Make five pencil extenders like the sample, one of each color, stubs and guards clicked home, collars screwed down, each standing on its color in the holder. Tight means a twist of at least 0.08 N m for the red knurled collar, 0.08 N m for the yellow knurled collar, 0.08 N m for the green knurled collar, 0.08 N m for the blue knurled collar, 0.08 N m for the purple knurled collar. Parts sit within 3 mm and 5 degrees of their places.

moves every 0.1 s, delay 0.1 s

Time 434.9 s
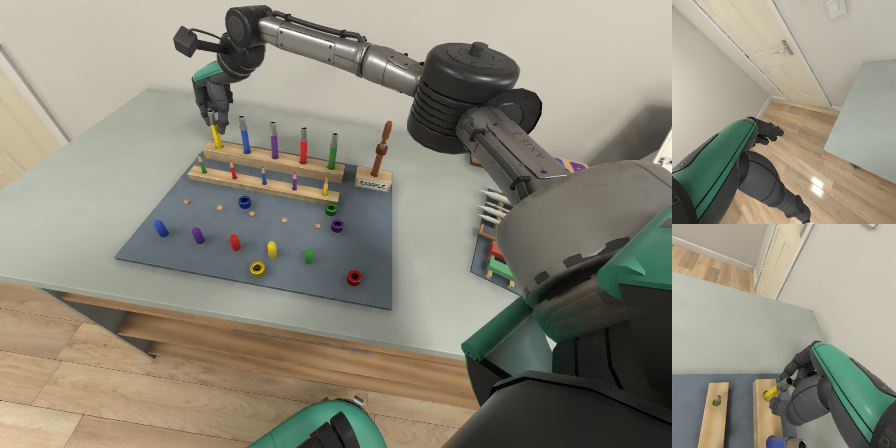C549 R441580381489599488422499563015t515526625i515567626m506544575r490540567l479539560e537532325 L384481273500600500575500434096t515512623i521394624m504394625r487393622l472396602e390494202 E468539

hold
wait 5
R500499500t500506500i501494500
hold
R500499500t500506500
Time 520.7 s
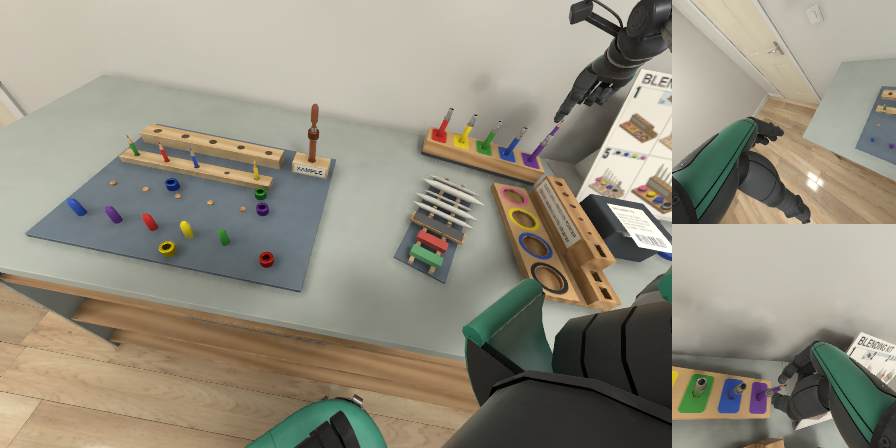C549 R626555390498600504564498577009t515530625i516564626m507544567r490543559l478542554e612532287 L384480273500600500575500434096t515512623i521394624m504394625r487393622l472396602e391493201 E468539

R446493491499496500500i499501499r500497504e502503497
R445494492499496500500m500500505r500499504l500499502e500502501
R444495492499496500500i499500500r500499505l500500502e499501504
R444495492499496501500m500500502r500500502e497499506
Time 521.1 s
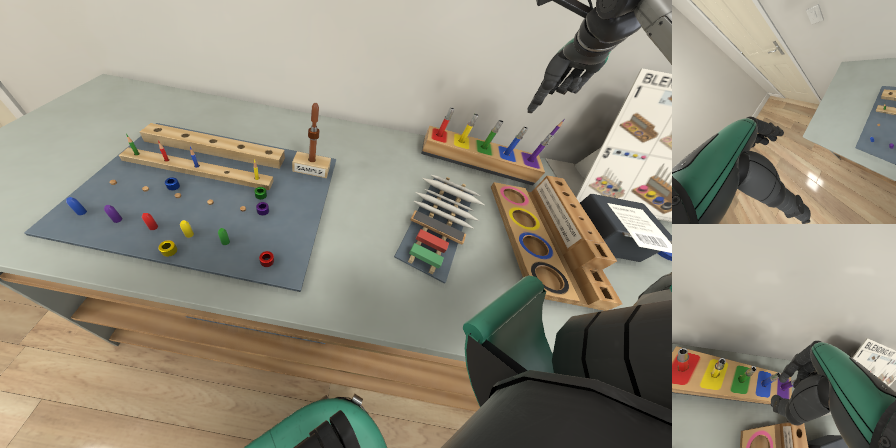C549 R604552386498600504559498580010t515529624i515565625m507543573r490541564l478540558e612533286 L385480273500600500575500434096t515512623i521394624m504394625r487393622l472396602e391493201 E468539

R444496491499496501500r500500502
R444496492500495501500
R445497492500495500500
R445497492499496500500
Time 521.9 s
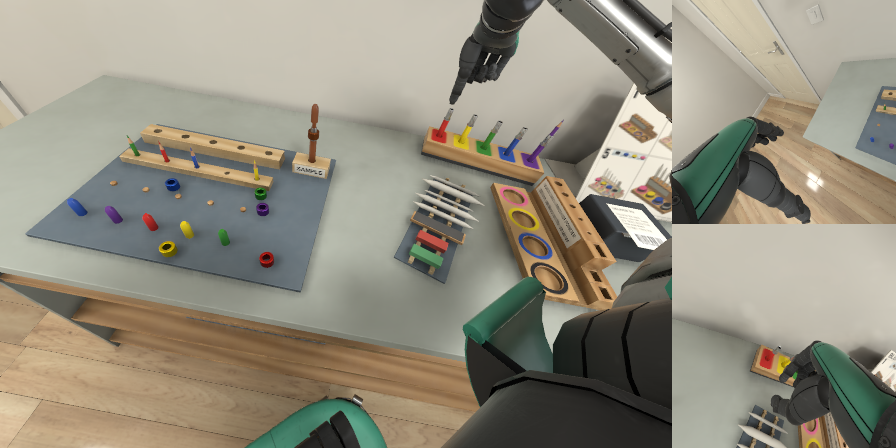C549 R557549379498600503549499587010t515529624i515565626m506543574r490540566l478540559e604529299 L384480273500600500575500434096t515512623i521394624m504394625r487393622l472396602e391493201 E468539

R445499492500496500500e480492522
R445500491500496501500e477489523
R445499491500496501500e474489522
R446500492499496500500
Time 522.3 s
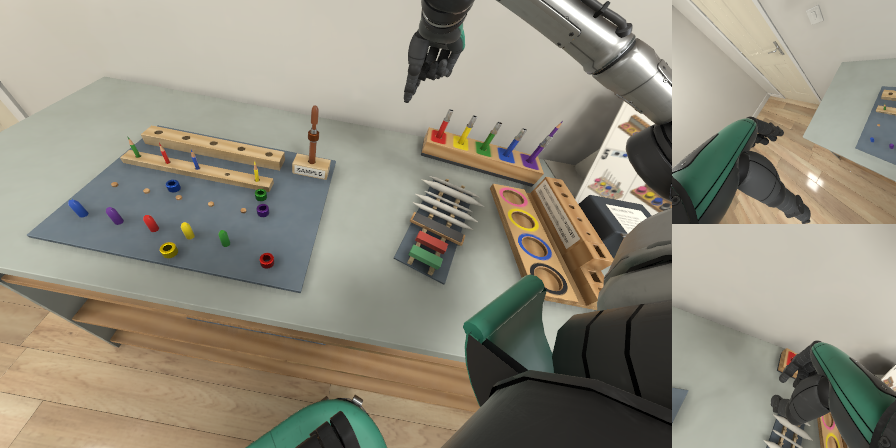C549 R533549376497600503544499590010t515529624i515565626m506543574r490540566l478540559e594526308 L384481273500600500575500434096t515512623i521394624m504394625r487393622l472396602e391494201 E468539

R445501492499496500500
R445502492500495500500
R445502491500495500500
R446502491500496501500e462493517
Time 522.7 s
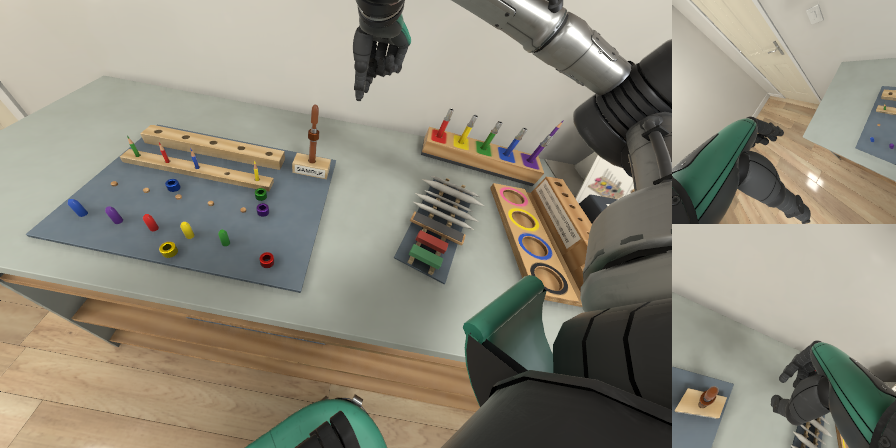C549 R510550372498600502538499592010t515529624i515565626m506543574r490540566l478540559e579523317 L384481273500600500575500434096t515512623i521394624m504394625r487393622l472396602e391494201 E468539

R445503491500496501500e462492514
R445504492500496500500e460493512
R445505492500496500500e457494510
R446507492500496501500
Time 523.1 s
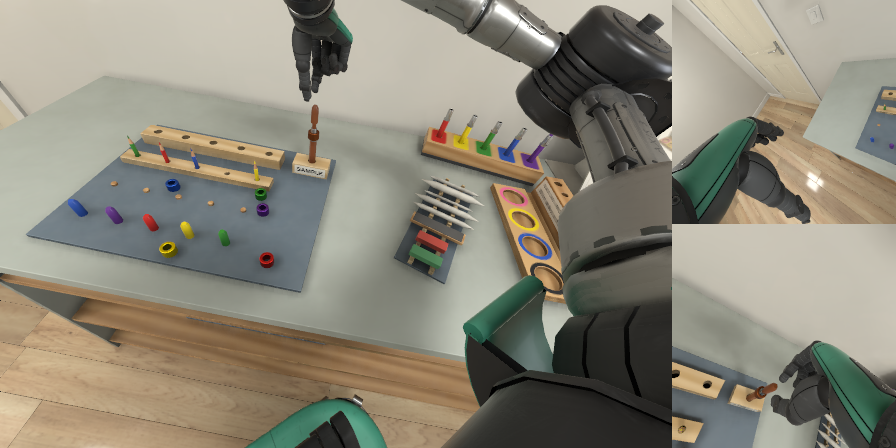C549 R487552369497600501533500594010t515529624i515565626m506543574r490540566l478540559e562520323 L384481273500600500575500434096t515512623i521394624m504394625r487393622l472396602e391494201 E468539

R446508492501496501500
R446509491501496500500
R446511491500496500500
R447514491500496501500
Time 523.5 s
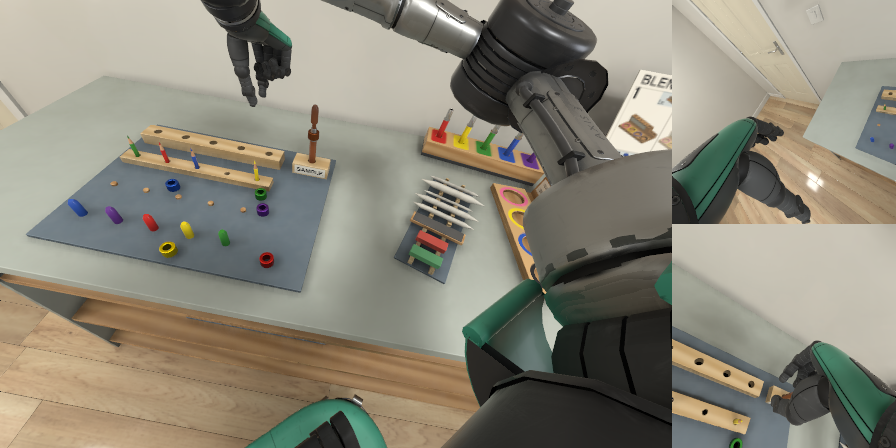C549 R464556365497600500528500596010t515529624i515565626m506543574r490540566l478540559e542521324 L384481273500600500575500434096t515512623i521394624m504394625r487393622l472396602e391494201 E468539

R449517492501496501500e456504494
R451521493501496501500e457505491
R455528493500495500500e460511490
R461533494500495500500e466513489
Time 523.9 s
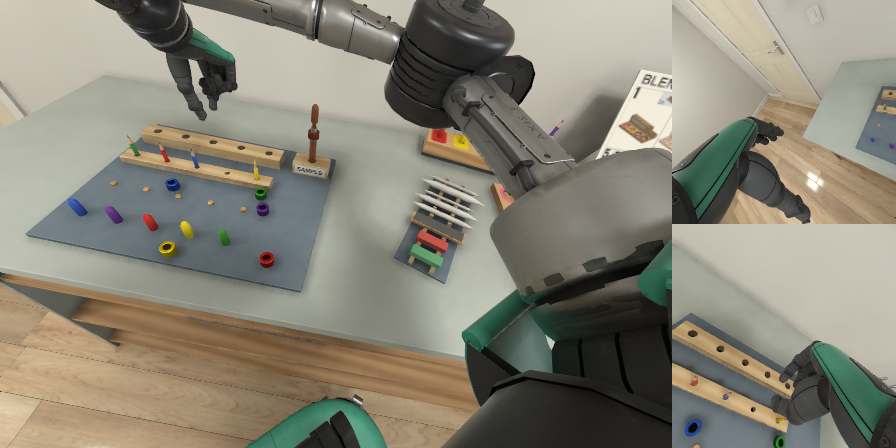C549 R443565362497600500522501598010t515529624i515565626m506543574r490540566l478540559e523524321 L384481273500600500575500434096t515512623i521394624m504394625r487393622l472396602e391494201 E468539

R474534496500496501500
R487528498501496501500
R497518500
hold
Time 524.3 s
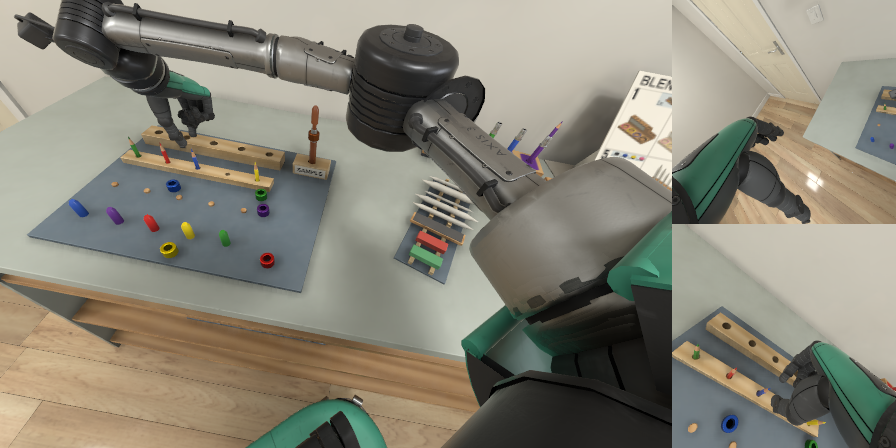C549 R435577361497600500517500599010t515529624i515565626m506543574r490540566l478540559e517529319 L384481273500600500575499434096t515512623i521394624m504394625r487393622l472396602e391494201 E468539

hold
hold
R500509502500500501500
R500519504
R500525503499500501500
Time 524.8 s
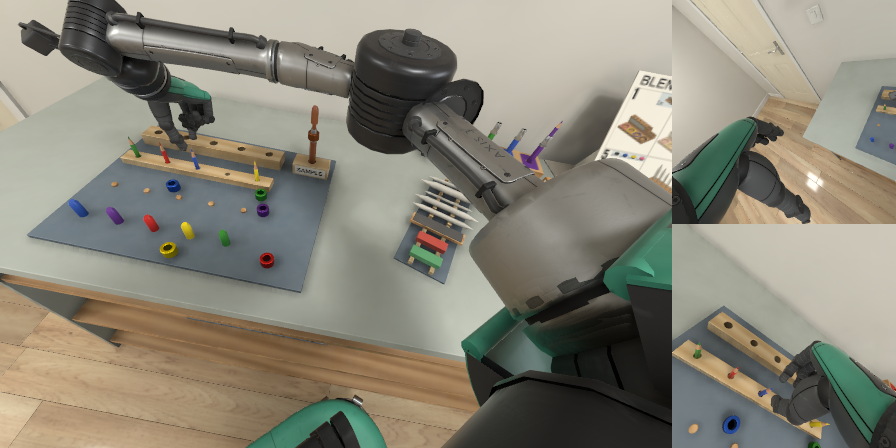C549 R435580362496600500517500599010t515529624i515565626m506543574r490540566l478540559e517531319 L384481273500600500575500434096t515512623i521394624m504394625r487393622l472396602e391494201 E468539

R500523501
R500516500
R500510499
hold
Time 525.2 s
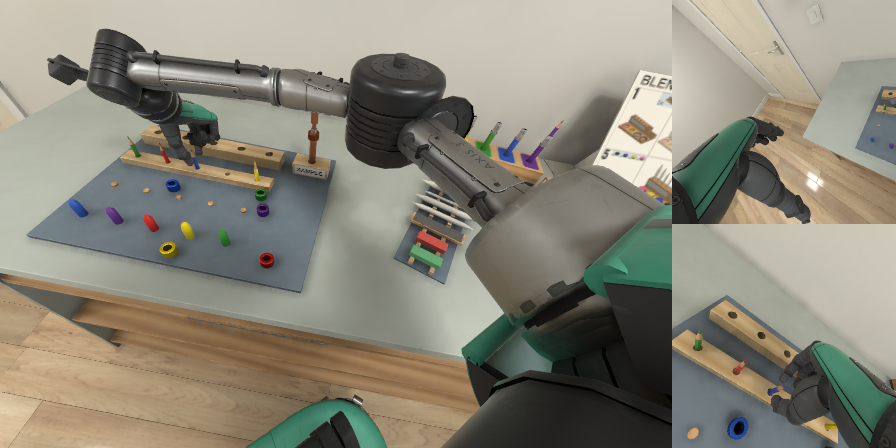C549 R435588362496600499517501599010t515529624i515565626m506543574r490540566l478540559e517535319 L384481273500600500575499434096t515512623i521394624m504394625r487393622l472396602e391494201 E468539

hold
hold
Rt501504501i501494500
R501499500
Rt500504500i500494500
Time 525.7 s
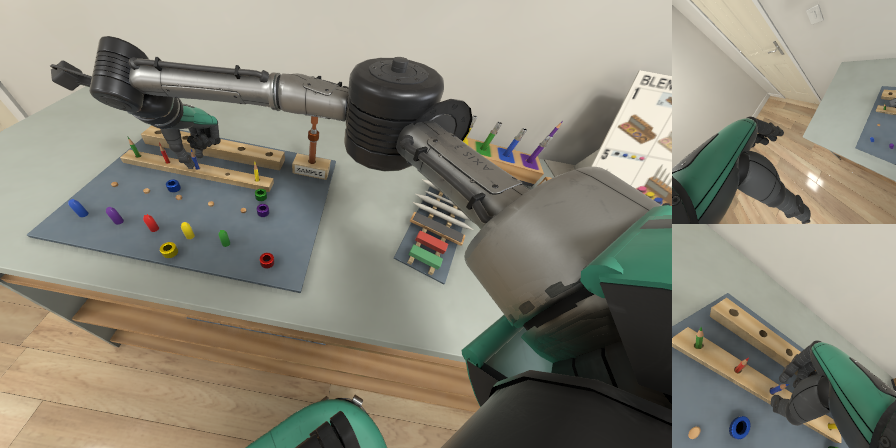C549 R435589362496600499517501599007t515531625i516562626m506543574r490540566l478540559e517535319 L384481273500600500575500434096t515512623i521394624m504394625r487393622l472396602e391494201 E468539

Rt500506500i501494500
Rt500506500i501494500m500500501
Rt500505500i501493500
Rt500502499i500496499
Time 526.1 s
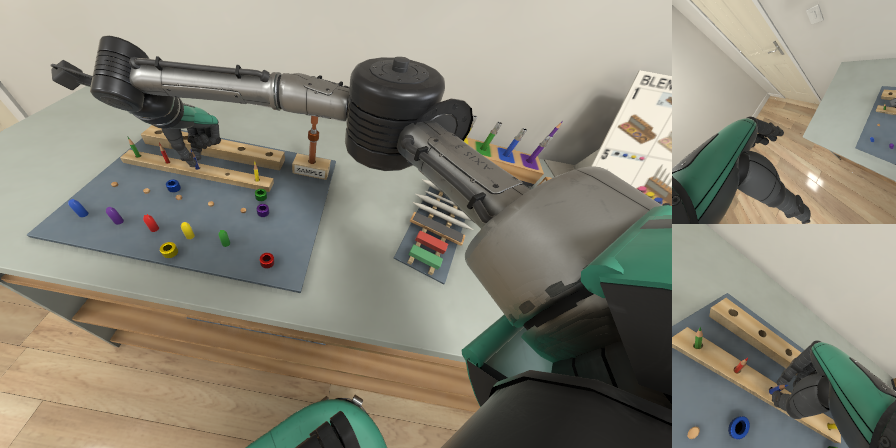C549 R435589362496600499517501599000t515536625i516556626m506543574r490540566l478540559e517535319 L384481273500600500575500434096t515512623i521394624m504394625r487393622l472396602e391494201 E468539

Rt501506498i501493498m500500499r500500499
Rt501508497i501493497m500500497r500500497l501500497
Rt501509497i501492497
R500500500m500500497r500500497
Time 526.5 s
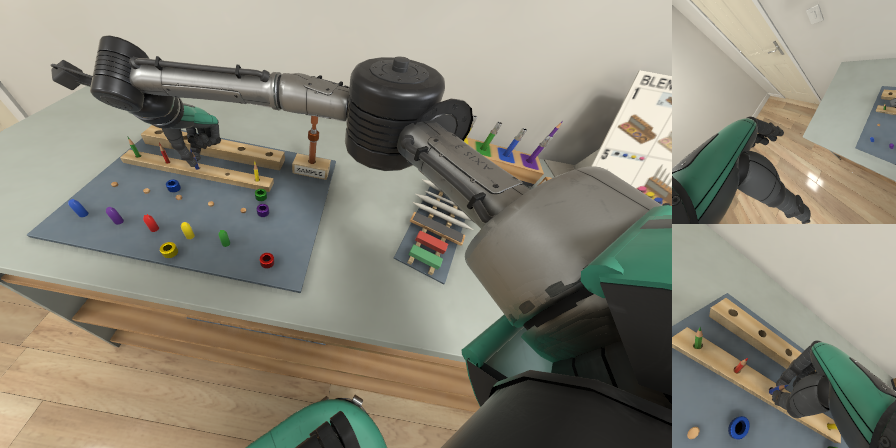C549 R435589362496600499517501599000t515537625i516555626m506543573r490540564l479540558e517535319 L384481273500600500575499434096t515512623i521394624m504394625r487393622l472396602e391494201 E468539

Rm500500497r500500497l500500498
Rm500500497l500500498
Rm500500497r500500497l500500498
hold
Rm500500497r499501498l500501498
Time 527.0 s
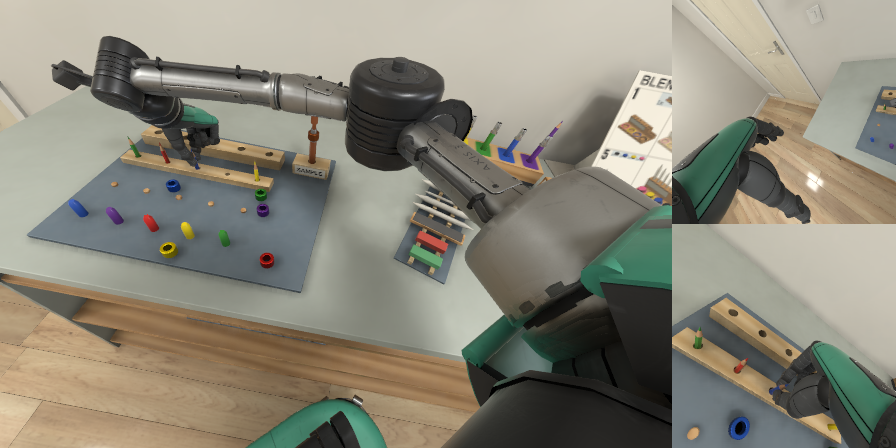C549 R435589362496600499517501599000t515537624i516555626m506543568r491540560l479540554e517535319 L384481273500600500575500434096t515512623i521394624m504394625r487393622l472396602e391494201 E468539

hold
R501498500
R501494500
R502480500
R504460501500502500500e504480501
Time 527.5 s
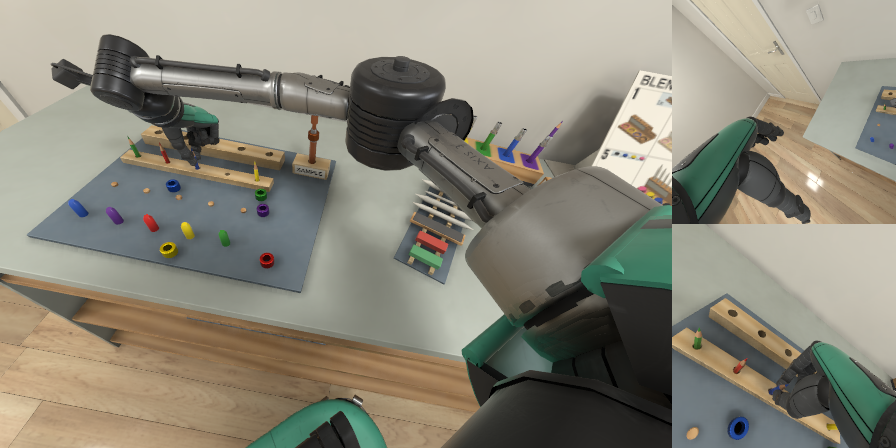C549 R435587362496600499517501599000t515537624i516555626m506543566r490541559l478541553e518534319 L384481273500600500575499434096t515512623i521394624m504394625r487393622l472396602e391494201 E468539

R511448502500503501500e509474504
R522448504500504500500e518474505
R532455506500504500500
R540460508500504500500
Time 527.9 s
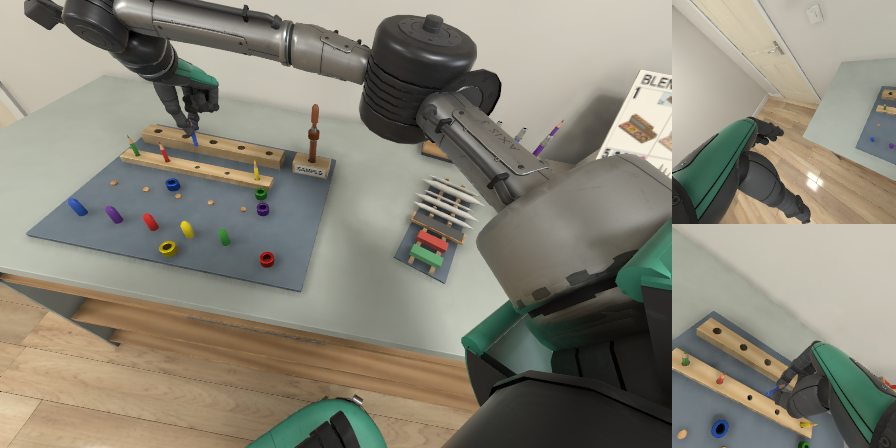C549 R442567363495600500521501598000t515537624i516555626m506543566r490541559l478541553e525524321 L384481273500600500575500434096t515512623i521394624m504394625r487393622l472396602e391493201 E468539

R547468509499504499500
R550472510499504499500
R552477510500504499500
R553480510500504500500e544494502
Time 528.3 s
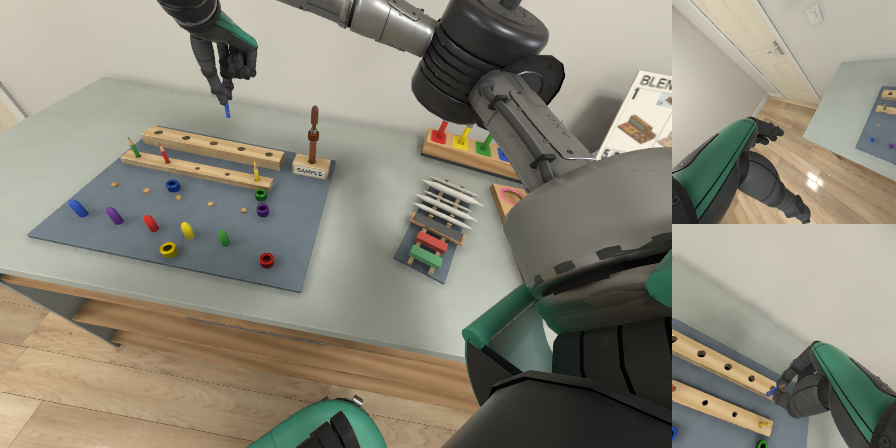C549 R461554367495600500527501596000t515537624i516555626m506543566r490541559l478541553e542520324 L384481273501600500575499434096t515512623i521394624m504394625r487393622l472396602e391494201 E468539

R555484510499504500500e545494499
R556487510499504499500
R556489510500504499500
R555490510500504500500
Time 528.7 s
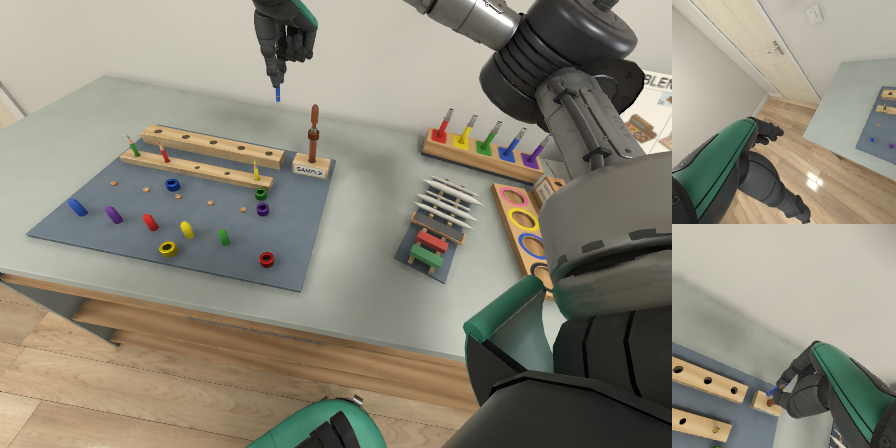C549 R484547371495600501532501595000t515537624i516555626m506543566r490541559l478541553e561519323 L384481273500600500575499434096t515512623i521394624m504394625r487393622l472396602e391494201 E468539

R556492511499504500500
R556493511499504499500e540503487
R556495510500504499500e538503485
R556496510500504499500e536505484
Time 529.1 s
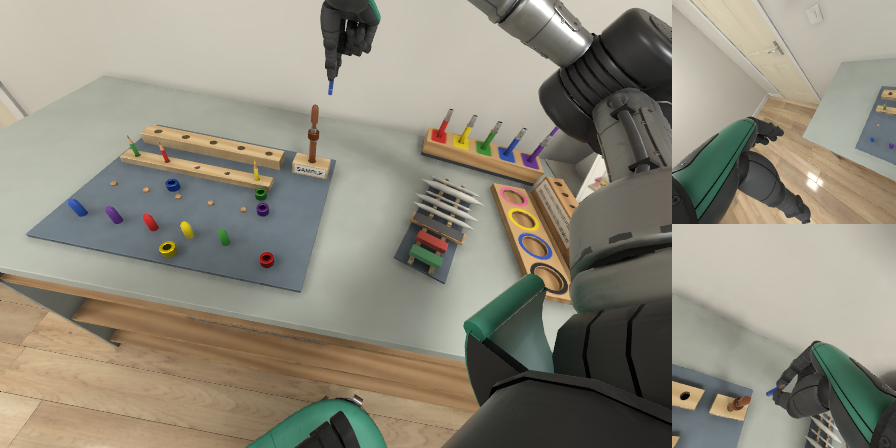C549 R508544376495600501537501593000t515537624i516555626m506543566r490541559l478541553e578521317 L384481273501600500575499434096t515512623i521394624m504394625r487393622l472396602e391494201 E468539

R556496511500504500500e533507483
R556498511500504500500e531508482
R556498510500504500500e529508481
R557500510500504499500e526508481
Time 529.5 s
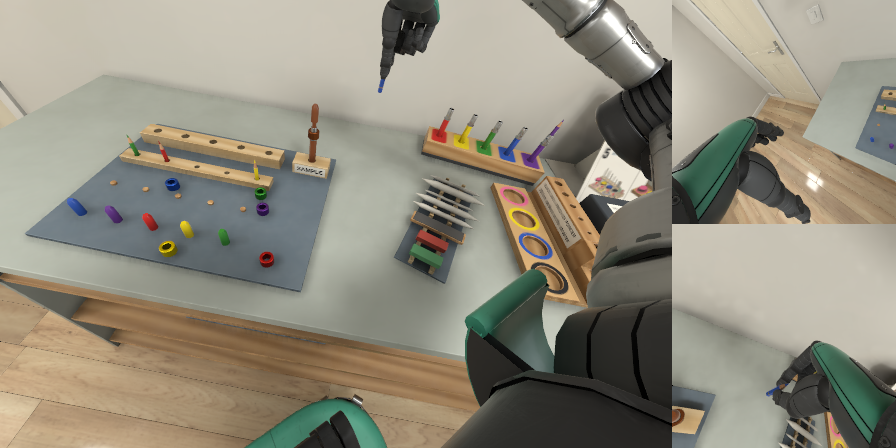C549 R532543380495600501542501591000t515537624i516555626m506543566r490541559l478541553e592524310 L384480273500600500575500434096t515512623i521394624m504394625r487393622l472396602e391493201 E468539

R557501510500504499500
R556501511500504500500
R556502510500504500500
R556503511500504500500
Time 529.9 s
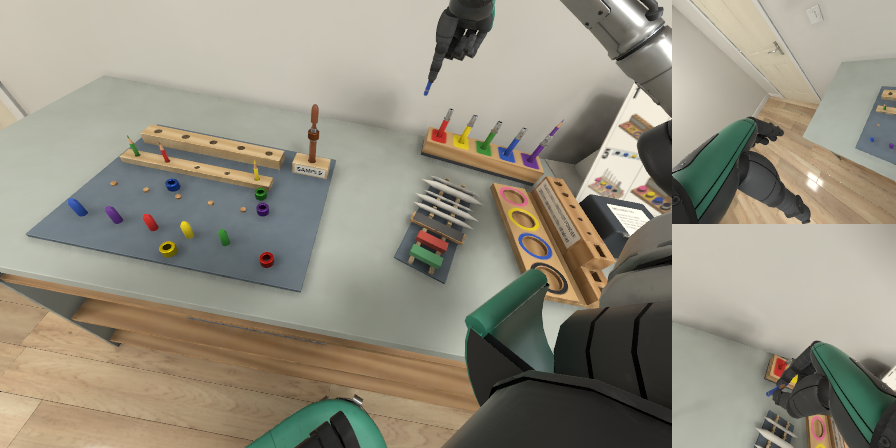C549 R555543385495600501548501588000t515537624i516555626m506543566r490541559l478541553e601527302 L384481273500600500575500434096t515512623i521394624m504394625r487393622l472396602e391494201 E468539

R556504510500504500500
R556504510500504499500
R556505510500504499500t500507498m500501499r500501499
R556506510501504500500
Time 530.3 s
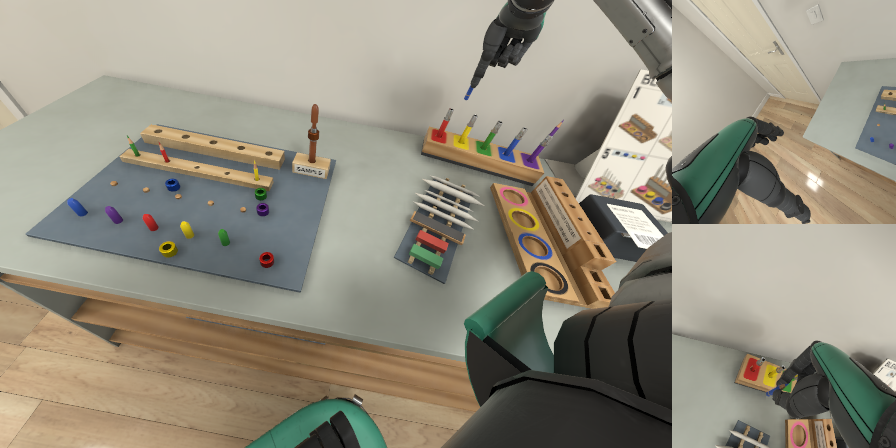C549 R579545389496600501553501585000t515537624i516555626m506543566r490541559l478541553e606530296 L384481273500600500575500434096t515512623i521394624m504394625r487393622l472396602e391494201 E468539

R556507510501504500500
R555508510500504499500
R555510510500504499500
R554512511501504500500
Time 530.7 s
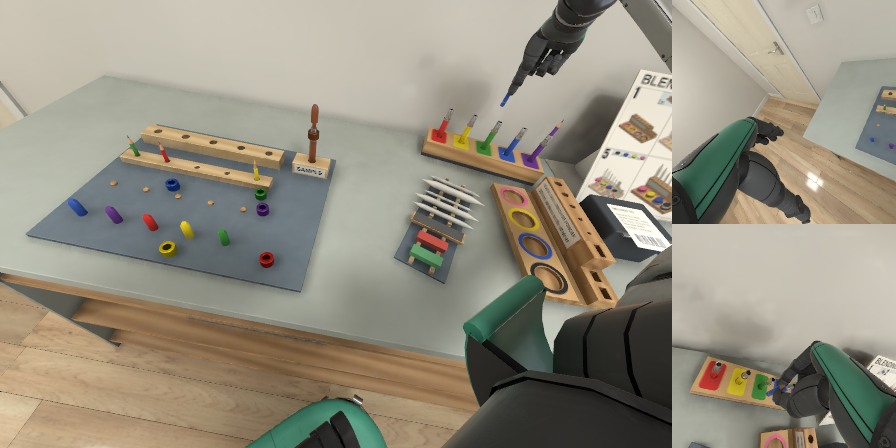C549 R603548394496600501557501582000t515537624i516555626m506544565r490542558l478541553e607530294 L384481273500600500575500434096t515512623i521394624m504394625r487393622l472396602e391494201 E468539

R548513509501504500500
R536514507501504499500
R521511504
hold
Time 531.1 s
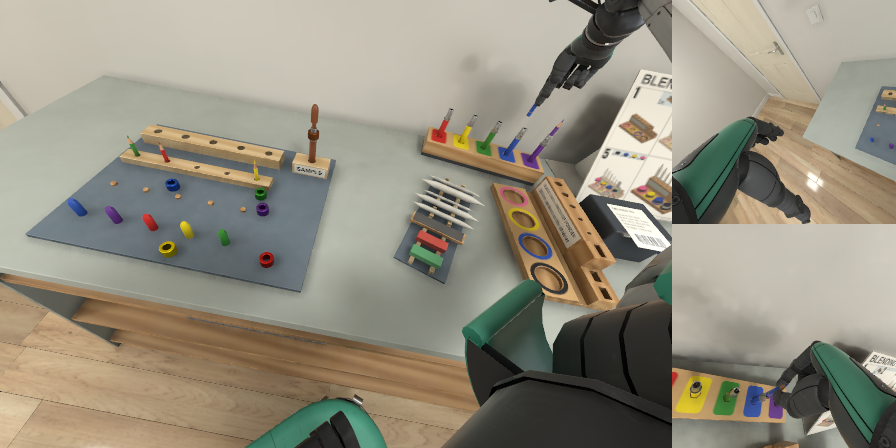C549 R621554397496600502562501579000t515537624i516555626m506544565r490542558l478541553e607531294 L384480273500600500575500434096t515512623i521394624m504394625r487393622l472396602e391494201 E468539

R501500500
hold
R500500500500501500500
hold
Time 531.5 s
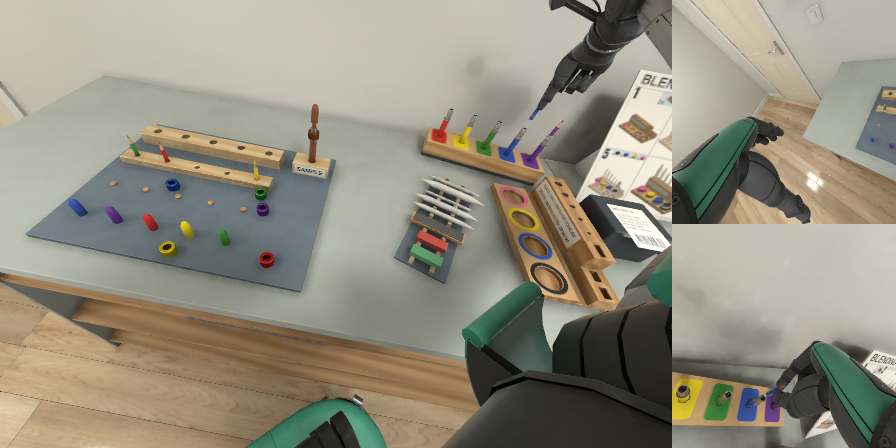C549 R622555397496600503562500579000t515537624i516555626m506544565r490542558l478541553e607531294 L384481273500600500575500434096t515512623i521394624m504394625r487393622l472396602e391494201 E468539

hold
R498507497503500498500
R496514494506500497500
R498513495
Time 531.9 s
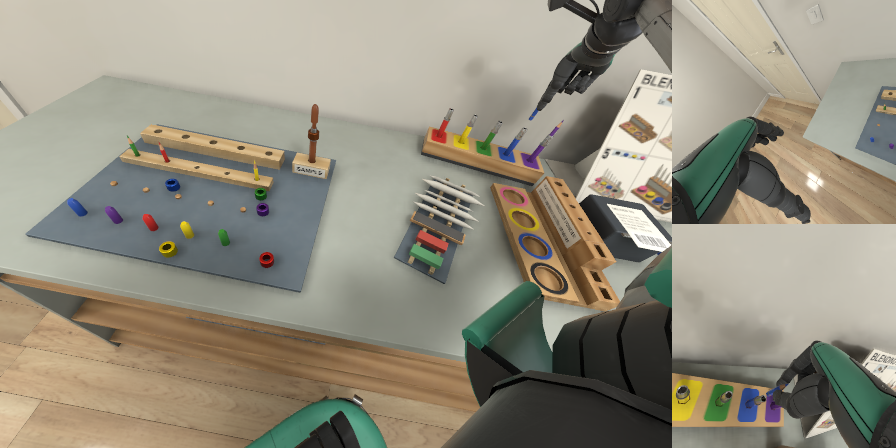C549 R622557397498600505562497578000t515537624i516555626m506544565r490542558l478541553e610532290 L384481273500600500575499434096t515512623i521394624m504394625r487393622l472396602e391494201 E468539

R500507498
R501505500
R501505500
R501504500
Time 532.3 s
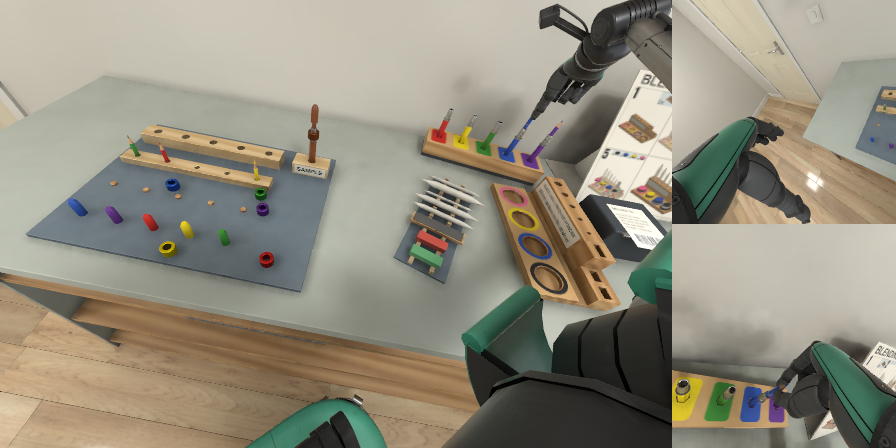C549 R622560396499600508562495578000t515537624i516555626m506544565r490542558l478541553e611532289 L384481273500600500575500434096t515512623i521394624m504394625r487393622l472396602e391494201 E468539

R500503500
hold
hold
hold
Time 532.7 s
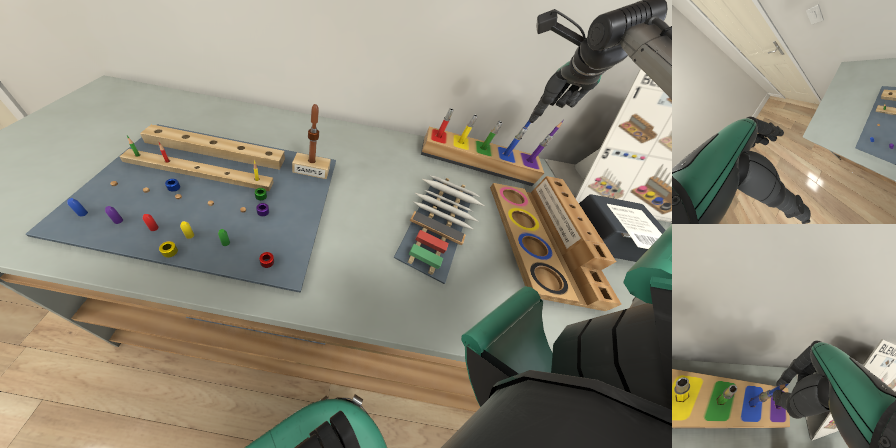C549 R622562396499600508563495578000t515537624i516555626m506544565r490542558l478541553e611532289 L384481273500600500575500434096t515512623i521394624m504394625r487393622l472396602e391494201 E468539

R500506500t502510497i502489496
R500511499m500500499r500501499l500501499
R500511499m500500498r500501498
R500507500
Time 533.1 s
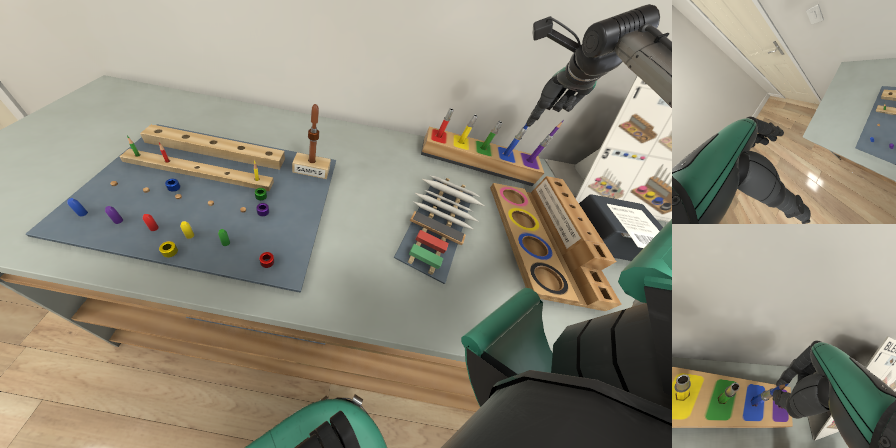C549 R622565396499600508562495578000t515537624i516554626m506545564r490543557l478542552e611532288 L384481273500600500575500434096t515512623i521394624m504394625r487393622l472396602e391494201 E468539

R500505500
R500505500
R500505500
hold
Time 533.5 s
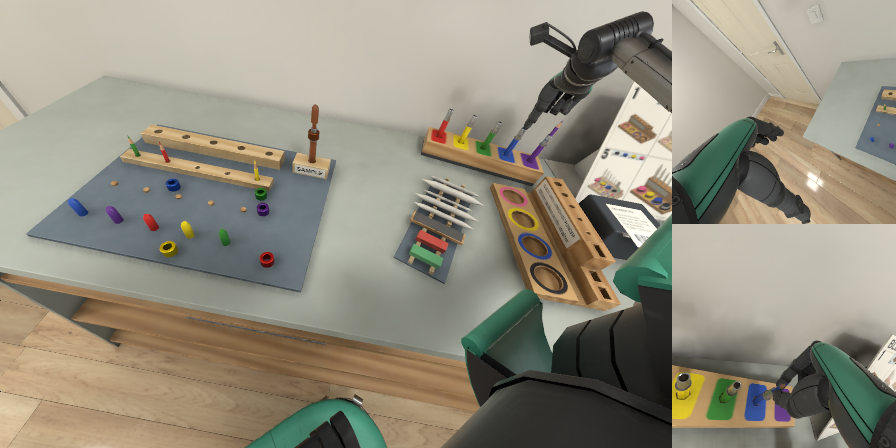C549 R622566396499600508562494578000t515537624i516554626m506544563r490543556l478542552e611532288 L384481273500600500575500434096t515512623i521394624m504394625r487393622l472396602e391494202 E468539

hold
hold
hold
R500499499t501507498i501493498
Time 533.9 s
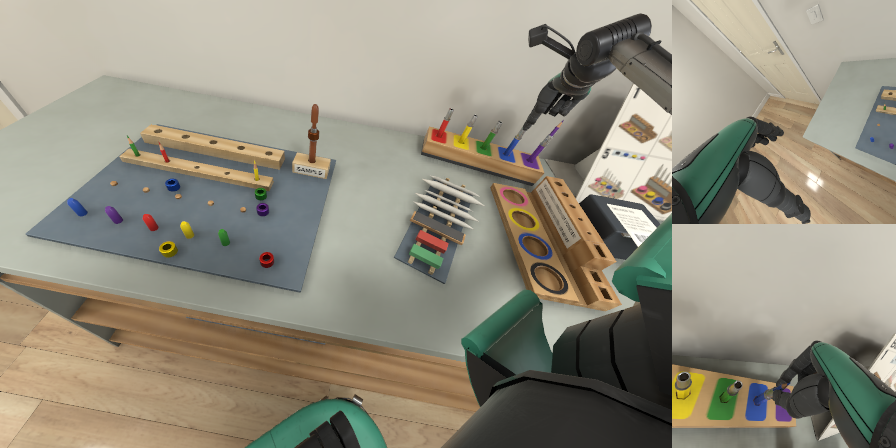C549 R621567396499600508562495578000t515537624i516554626m506544563r490543556l478542552e611532288 L384481273500600500575500434096t515512623i521394624m504394625r487393622l472396602e391494201 E468539

R500498500t500502500i500498500
R501497500t500499500i500501500
R500496500t500499500
R500492500t500498499i500502499
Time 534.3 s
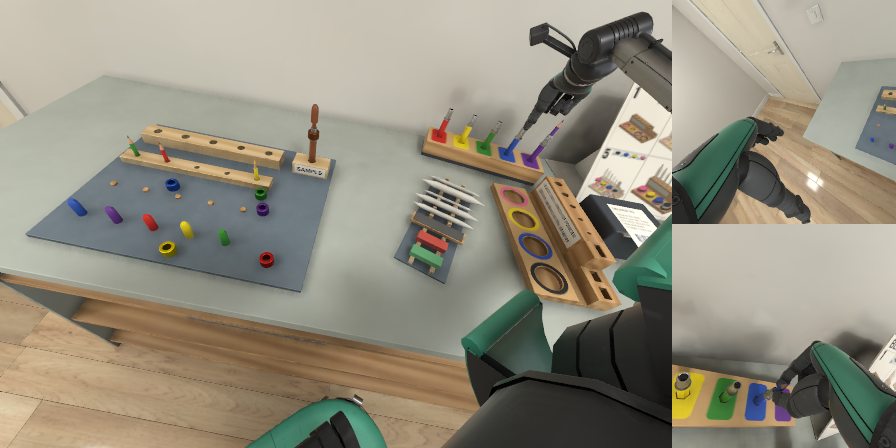C549 R622566396499600508563495578000t515535625i516555626m506544563r490543556l478542552e611532288 L384481273500600500575500434096t515512623i521394624m504394625r487393622l472396602e391494201 E468539

R500485500t501498500i500503500
R500470500t501493500i499509500m500500502r500499502l500500502
R499461500t500494500i499508500m500497504r500498504l501498503
R499471500t500497500m500499507r500499503l501497504
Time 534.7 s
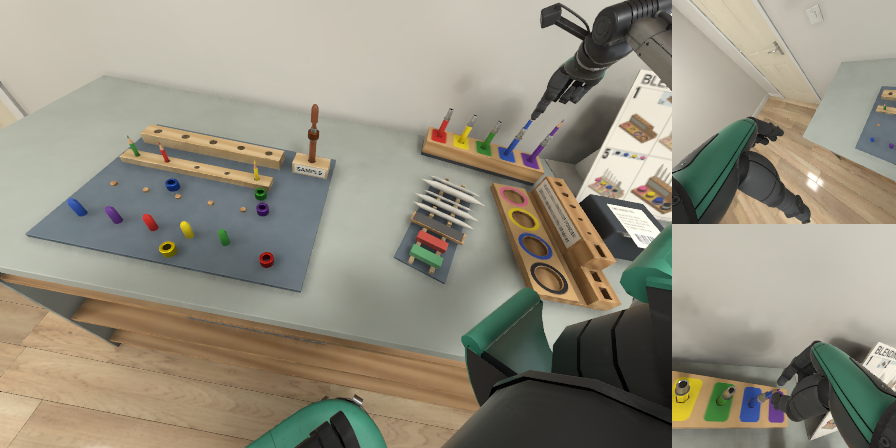C549 R621555396499600508562495578009t515530625i516562626m506544565r490542558l478541553e610531290 L384480273500600500575500434096t515512623i521394624m504394625r487393622l472396602e391494201 E468539

Rm500500504r500499506l501498505
Rm500500503l500500503
Rm500500502r500499505l500500503
Rm500500502r500500502
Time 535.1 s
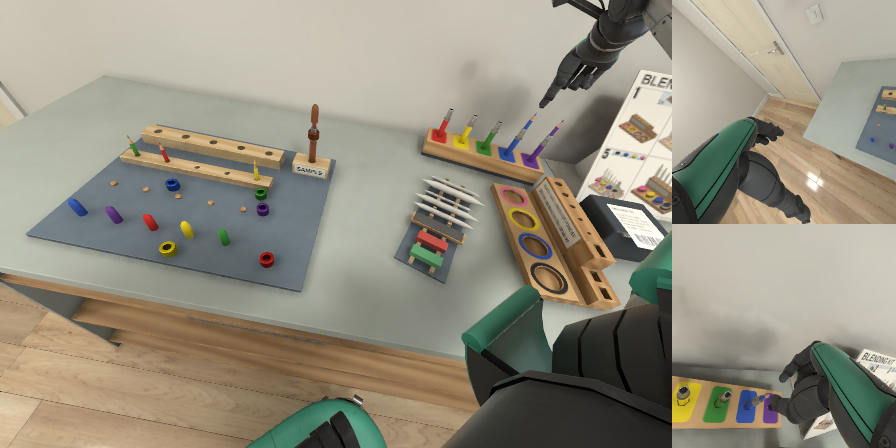C549 R622552396499600508562495578009t515529625i515565626m506543570r490541564l478539558e609531291 L384481273500600500575500434096t515512623i521394624m504394625r487393622l472396602e391494201 E468539

Rm500500502r500500502l500500502
Rm500500502r500500501 B503503500
Rm500500502 B510511499
Rm500500502 B519521498
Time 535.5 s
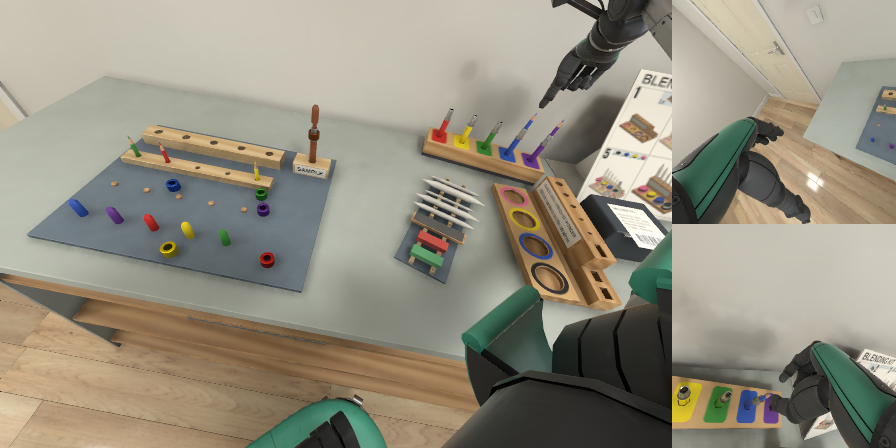C549 R621553396498600508562495578009t515529625i515565626m507543572r490540566l478539560e608531291 L385480273500600500575500434096t515512623i521394624m504394625r487393622l472396602e389494202 E468539

Rm500501502 B524527498
B525528499
B520522499
B511512499
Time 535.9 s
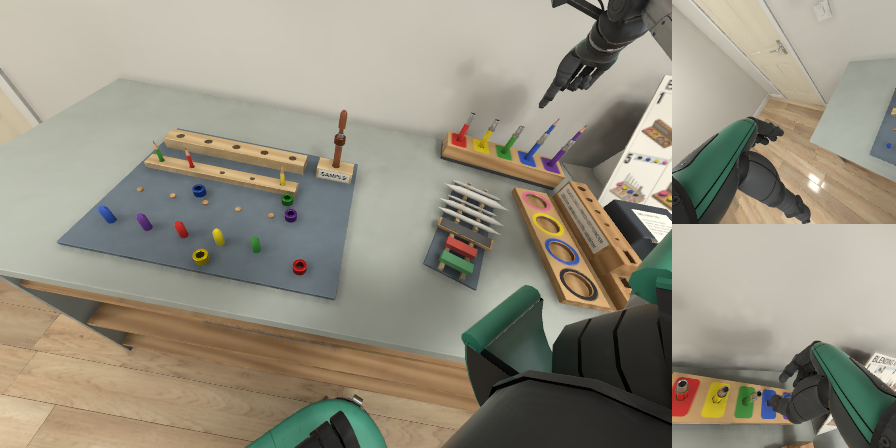C549 R622552396499600507562495578010t515529625i515565626m507543574r490540566l478539560e611531291 L384481273501600500575499434096t515512623i521394624m504394625r487393622l472396602e393493201 E468539

hold
hold
hold
hold
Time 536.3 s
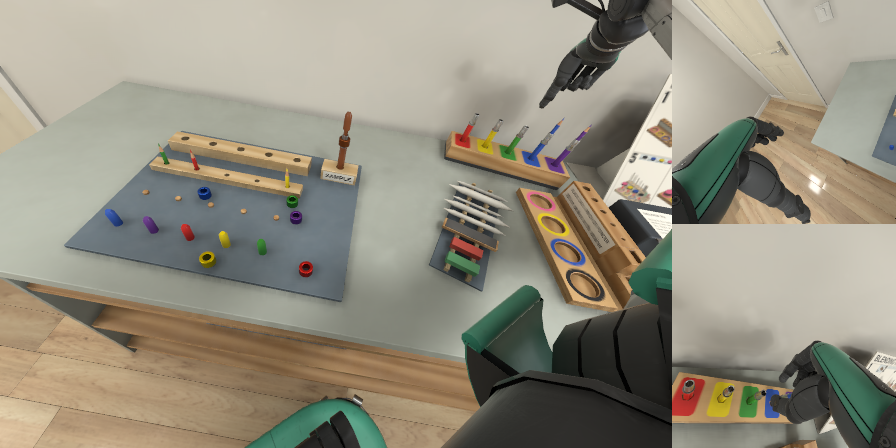C549 R621553396498600508563495578010t515530625i515565626m507543574r490540566l478539560e608531291 L385480273500600500575500434096t515512623i521394624m504394625r487393622l472396602e390494202 E468539

hold
hold
hold
R481493496500495500500
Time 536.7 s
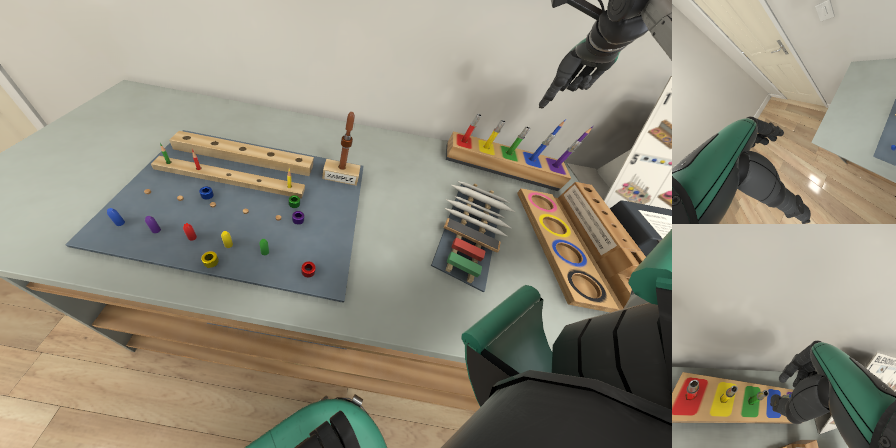C549 R621552396499600508562495578010t515530625i515565626m507543574r490540566l478539560e609531291 L384481273500600500575499434096t515512623i521394624m504394625r487393622l472396602e391494201 E468539

R458487493500490500500
R446488491499488500500
R444493491499488500500
R444498491499488500500
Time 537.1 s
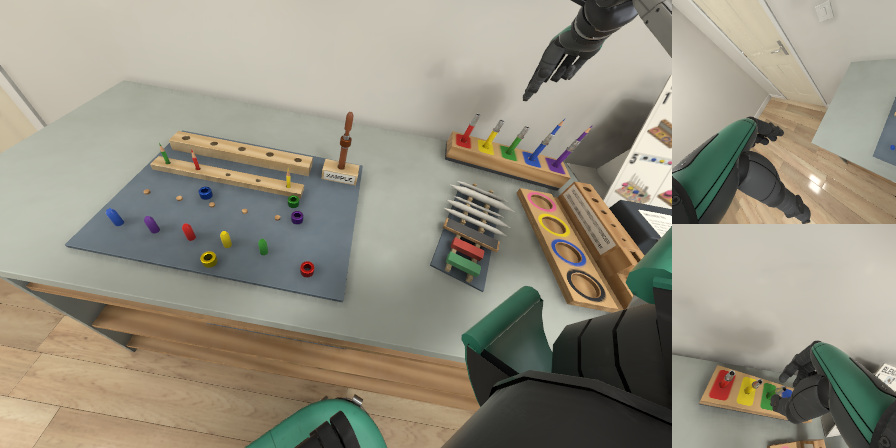C549 R602548393498600507550495587010t515530625i515565625m507543574r490540566l478539560e610531290 L384481273500600500575499434096t515512623i521394624m504394625r487393622l472396602e391494201 E468539

R445500491499488500500
R445501490499489501500
R444501490499488501500
R443501491499488500500
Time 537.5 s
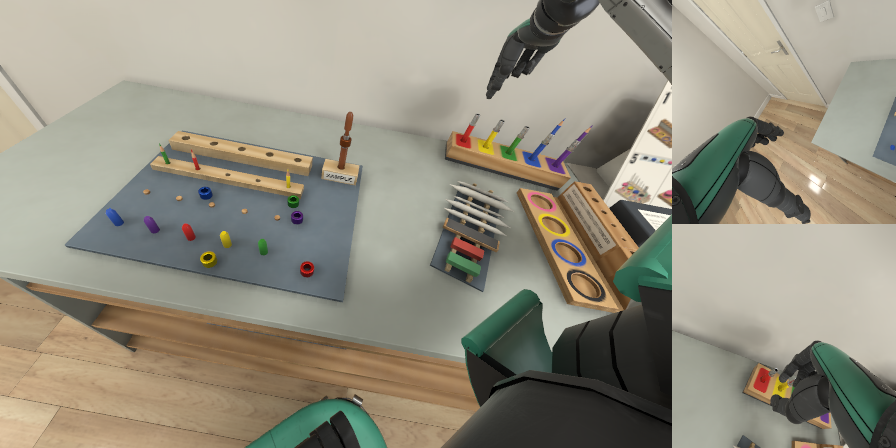C549 R578549389497600506534495594010t515530625i515565625m507543574r490540566l478539560e609531291 L384481273500600500575500434096t515512623i521394624m504394625r487393622l472396602e391494201 E468539

R444502491499488500500
R445503491499488500500
R445503491499488501500
R445503491500488501500
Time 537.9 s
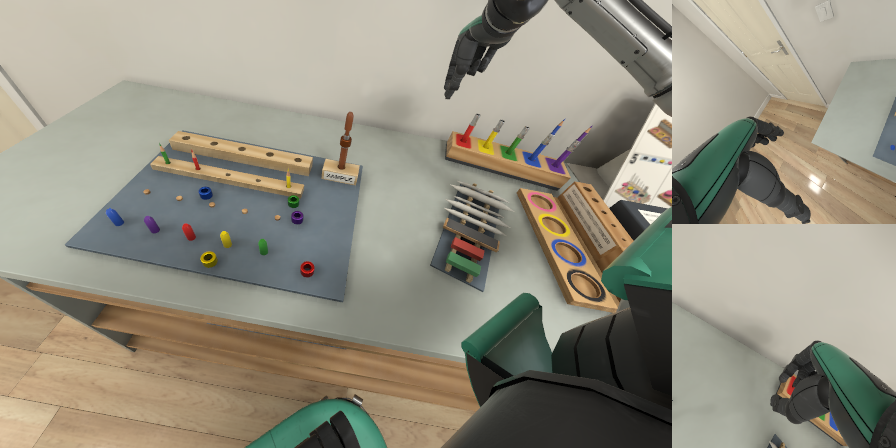C549 R555550385497600504517496598010t515530625i515565625m507543574r490540566l478539560e605530297 L384481273500600500575500434096t515512623i521394624m504394625r487393622l472396602e391494201 E468539

R445504491500488500500
R445504491499488500500
R444504491499488500500e482496520
R445505491500488500500e481495518
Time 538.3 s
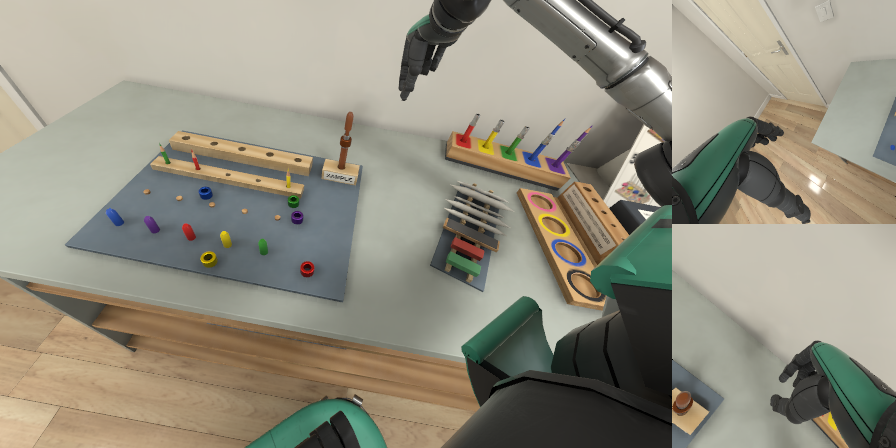C549 R531552381497600503500497600010t515530625i515565625m507543574r490540566l478539560e598530305 L384481273500600500575500434096t515512623i521394624m504394625r487393622l472396602e391494201 E468539

R445504491500489500500
R445506490499489500500
R445506491499488500500
R445506491500488501500
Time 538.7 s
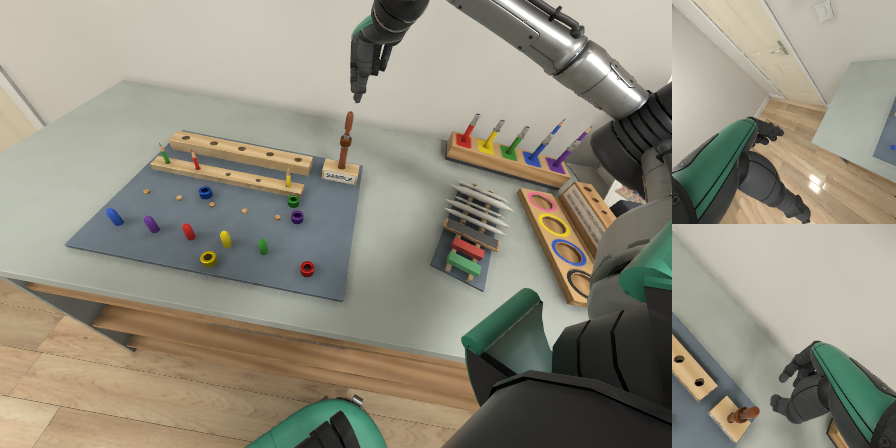C549 R508554377497600502483498599010t515530625i515565625m507543574r490540566l478539560e587529313 L384480273500600500575500434096t515512623i521394624m504394625r487393622l472396602e391493201 E468539

R445506491500488501500
R445507491500488500500e467497516
R445508490500488500500e464496515
R446508490500488500500
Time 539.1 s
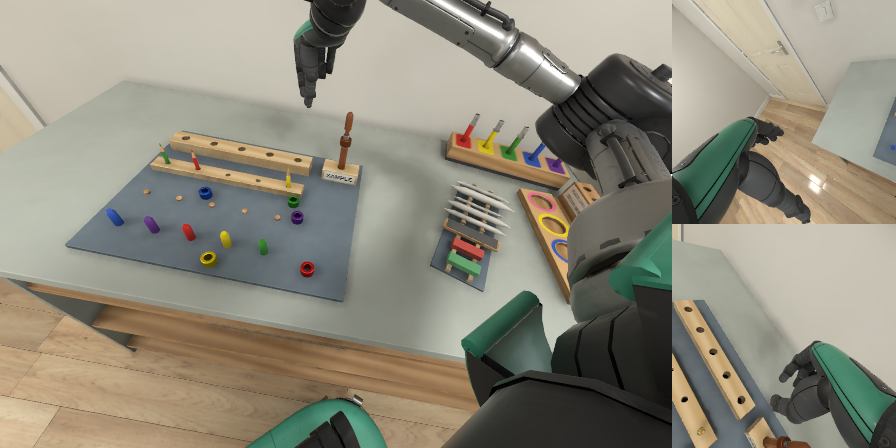C549 R484557374497600501466498594010t515530625i515565625m507543574r490540566l478539560e573528321 L384481273500600500575500434096t515512623i521394624m504394625r487393622l472396602e391494201 E468539

R446509491500488500500
R446509491500489501500
R445509491500489501500
R446510491500488500500e458501505
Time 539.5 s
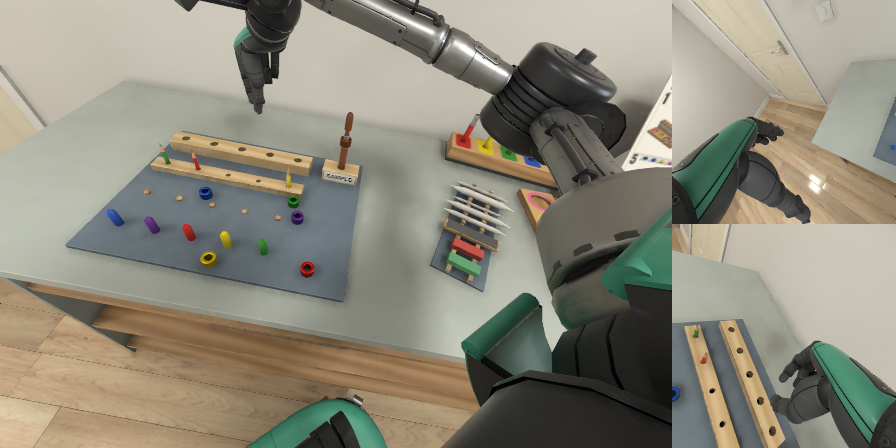C549 R461561370497600499451499587010t515530625i515565625m507543574r490540566l478539560e556530325 L384481273500600500575500434096t515512623i521394624m504394625r487393622l472396602e391494201 E468539

R446511491500488500500e457500502
R446513491500488501500e457503499
R447514491500488501500
R449518491500489500500
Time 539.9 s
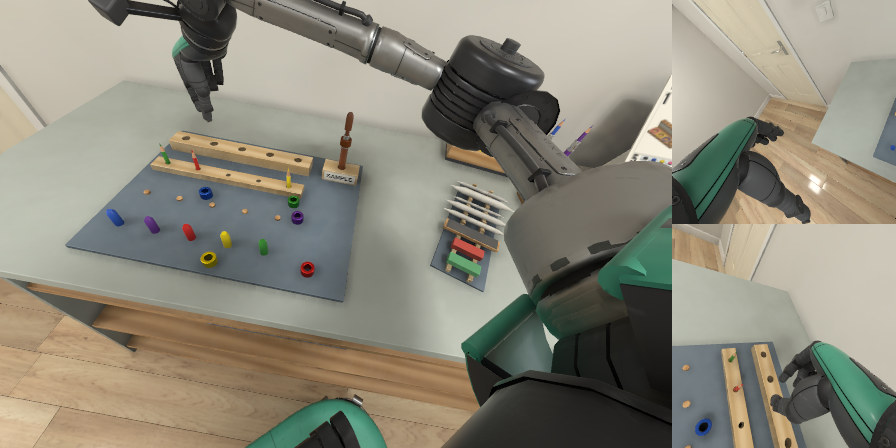C549 R438567366498600498436500577010t515530625i515565625m507543574r490540566l478539560e537531325 L384481273500600500575500434096t515512623i521394624m504394625r487393622l472396602e391494201 E468539

R451520492500489500500
R463522494500488501500
R477521497501489501500
R491513500501493501500
